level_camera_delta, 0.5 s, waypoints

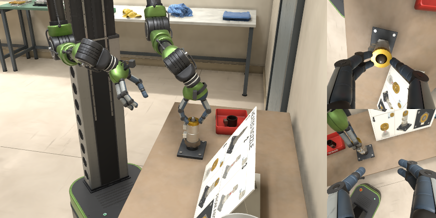R -94 520 1113, 56 79 -25, -41 1 -91, 74, tips 0 -46 145, 12 45 147, -12 45 147. L 106 625 1153, -3 100 0, 99 3 -13, 35, tips 0 27 144, 12 -27 146, -12 -23 146. Base. Camera 765, 0 45 89, 100 1 0

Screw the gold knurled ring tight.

R500499501500500500501t500500500i500500500m500500500 L500476506500502500517t500510500i500490500m500488501 B500500500
